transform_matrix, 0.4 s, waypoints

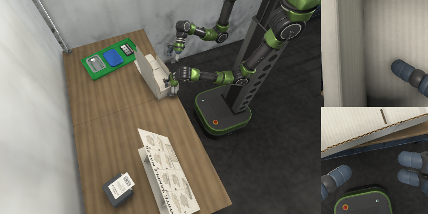R 499 -159 107, 44 -11 -89, -11 -99 7, 52, tips 0 -35 132, 12 34 133, -12 34 133. L 596 32 6, 42 9 -90, 4 -100 -7, 39, tips 0 27 128, 12 -30 131, -12 -28 130. Base. Camera 856 775 1114, -13 -50 -86, -94 34 -5
right matrix: 0.892 -0.107 0.438 0.499 -0.067 -0.992 -0.106 -0.159 0.446 0.065 -0.893 0.107; gripper: 0.052; thumb: 0.000 -0.035 0.132; index: 0.012 0.034 0.133; middle: -0.012 0.034 0.133
left matrix: 0.905 0.042 0.423 0.596 0.006 -0.996 0.085 0.032 0.425 -0.074 -0.902 0.006; gripper: 0.039; thumb: 0.000 0.027 0.128; index: 0.012 -0.030 0.131; middle: -0.012 -0.028 0.130
base: 0.000 0.000 0.000

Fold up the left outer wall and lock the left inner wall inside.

right matrix: 0.879 0.158 0.451 0.471 0.166 -0.986 0.021 -0.194 0.447 0.057 -0.892 0.056; gripper: 0.053; thumb: 0.000 -0.036 0.133; index: 0.012 0.035 0.134; middle: -0.012 0.035 0.134
left matrix: 0.909 0.040 0.416 0.595 -0.002 -0.995 0.101 0.033 0.418 -0.092 -0.904 -0.003; gripper: 0.038; thumb: 0.000 0.031 0.132; index: 0.012 -0.023 0.130
